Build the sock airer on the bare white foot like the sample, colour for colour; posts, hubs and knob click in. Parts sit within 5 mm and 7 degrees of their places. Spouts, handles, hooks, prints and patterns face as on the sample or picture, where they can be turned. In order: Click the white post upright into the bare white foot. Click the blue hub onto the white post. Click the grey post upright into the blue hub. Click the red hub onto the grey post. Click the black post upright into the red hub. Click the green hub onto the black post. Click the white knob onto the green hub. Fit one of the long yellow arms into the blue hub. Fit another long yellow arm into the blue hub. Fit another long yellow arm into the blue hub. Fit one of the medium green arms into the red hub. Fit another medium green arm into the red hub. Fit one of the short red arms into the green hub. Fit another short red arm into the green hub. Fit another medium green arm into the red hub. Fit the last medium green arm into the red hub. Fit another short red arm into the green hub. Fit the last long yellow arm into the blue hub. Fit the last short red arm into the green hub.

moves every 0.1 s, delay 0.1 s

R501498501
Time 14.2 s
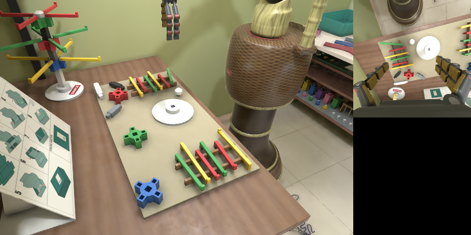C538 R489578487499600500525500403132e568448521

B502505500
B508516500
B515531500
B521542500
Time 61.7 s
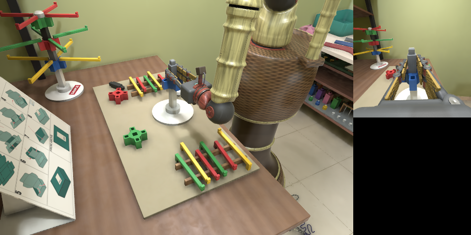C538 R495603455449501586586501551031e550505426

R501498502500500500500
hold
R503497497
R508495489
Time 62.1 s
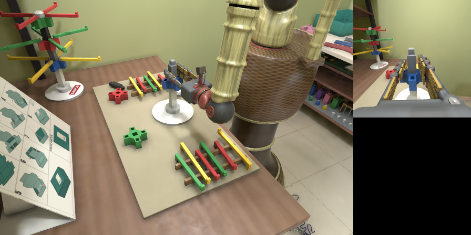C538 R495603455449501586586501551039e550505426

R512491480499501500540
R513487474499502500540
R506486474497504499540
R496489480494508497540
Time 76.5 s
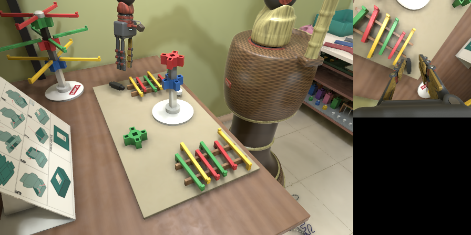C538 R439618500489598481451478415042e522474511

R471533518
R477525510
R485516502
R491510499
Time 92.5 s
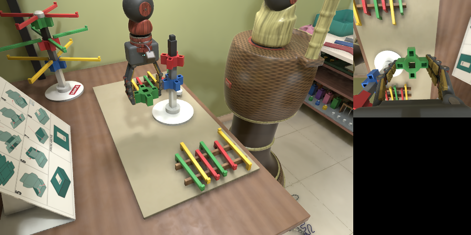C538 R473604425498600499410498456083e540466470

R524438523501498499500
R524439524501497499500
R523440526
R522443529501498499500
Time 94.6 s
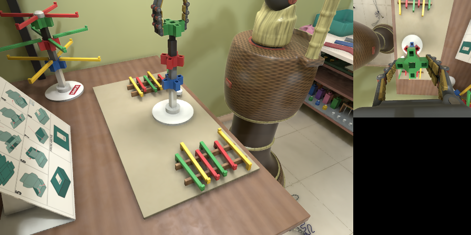C538 R493562457499600500414499450083e575441498

R501501502
R501502501
R501503501
R501504501
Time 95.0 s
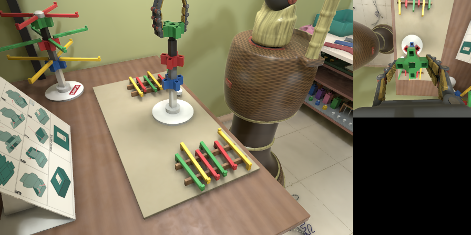C538 R493564458499600500414499450083e575442498

R501504502
R501504502
R501504502
R501504501
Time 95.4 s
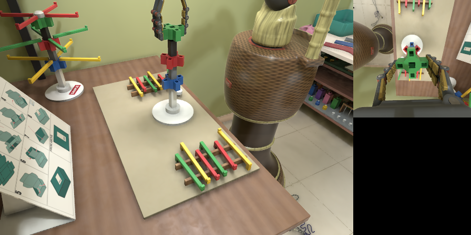C538 R493566458499600499414499450083e574442498

R501504501
R501504501
R501504502
R501505502
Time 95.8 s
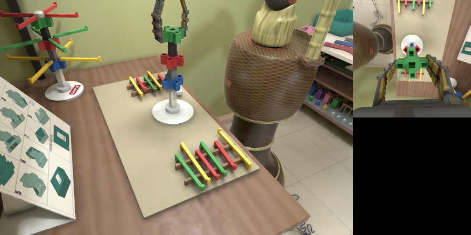C538 R493568457499600499414499450083e573442497

hold
hold
R501502501
R501499501499500500515
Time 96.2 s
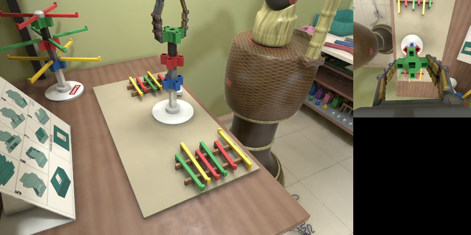C538 R493568458499600499414499450083e572443497

hold
R501498502
hold
hold
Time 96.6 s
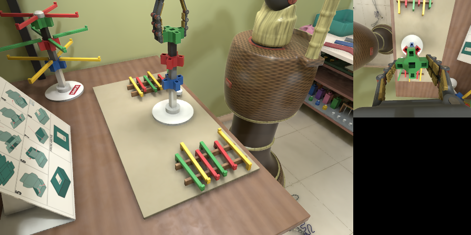C538 R493568457500600499414499450086e573443497

hold
R501497502
R501489501
R501479501500500500460
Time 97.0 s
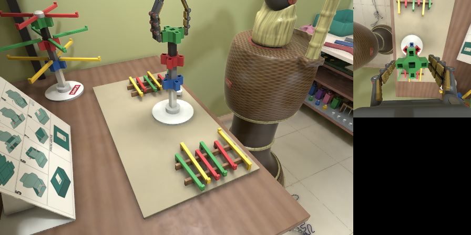C538 R493568458499600499414499450098e573442498

R500470504500500501460
R498468508500500500460
R493473515500499500500
R487483522500497499500
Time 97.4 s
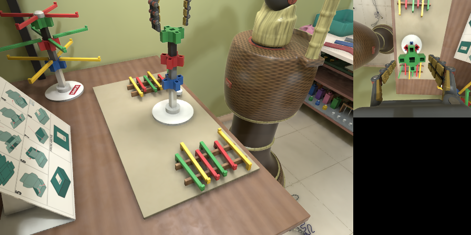C538 R493558459499600499414498450098e578441500

R481495527501495500460
R477505528501494500460
R480517526500492500467
R486527524500491500500
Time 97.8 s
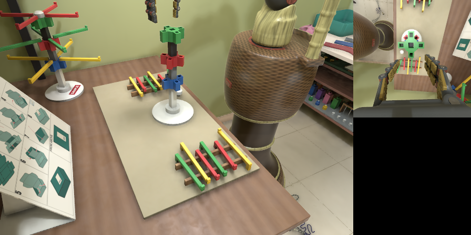C538 R486555468499600499417499445073e575441502

R496541524501488501500
R505551524501486501500
R511558525500484501500e477509499
R515561525500484501500e474511499
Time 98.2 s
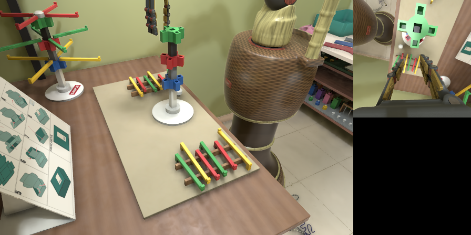C538 R482571477500600499426499432049e567444502

R517563524500484501500e472514499
R519563522500485501500e470518499
R520562519501485501500e468521498
R522561516501485501500e465523497
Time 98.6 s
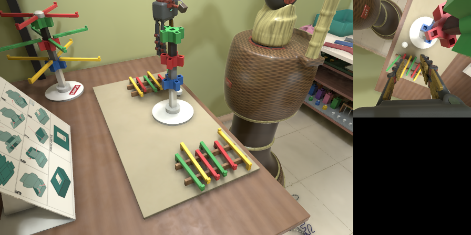C538 R488596486500600499443499418049e557449502

R522559509500486500500
R521555502500489500500
R517545498500493501500
R513534496
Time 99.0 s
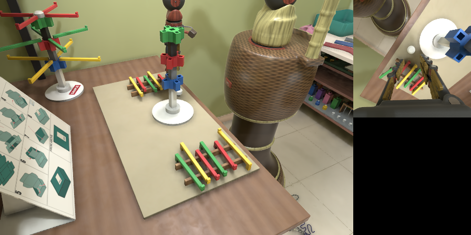C538 R496621490500600499459499409049e543459500

R508521497500499501500
R505514499
R501507500
R501503501
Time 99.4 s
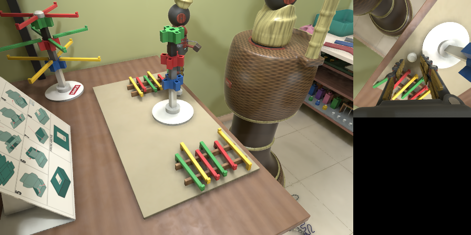C538 R499632489499600500462500407049e537465497

R501500501
hold
hold
R501505501
R501512501
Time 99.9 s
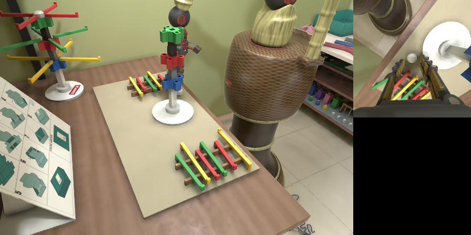C538 R499633489499600500462499407049e536466497

R502518502
R501518501500500500460
R501515501500500500460
R500511501500500500460
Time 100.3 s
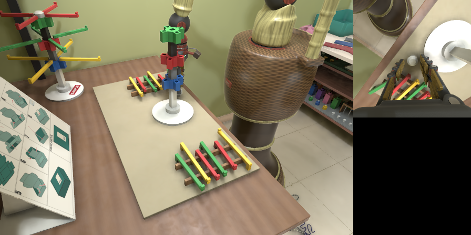C538 R500640489500600500462500407049e531471496

hold
R501501501
R501498500500500501460
R501499501500500500465
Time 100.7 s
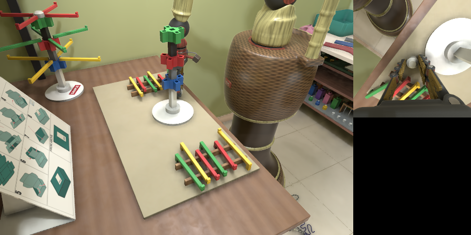C538 R500643489500600500462500407035e529474495

hold
R500499501
hold
hold
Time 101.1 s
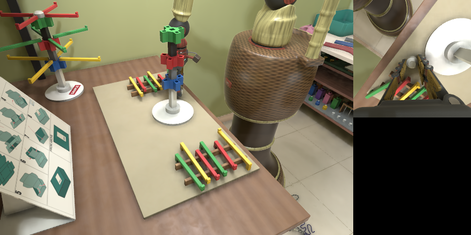C538 R500643489500600500462500407033e529474495

hold
R500489501
R500478500
R501460499
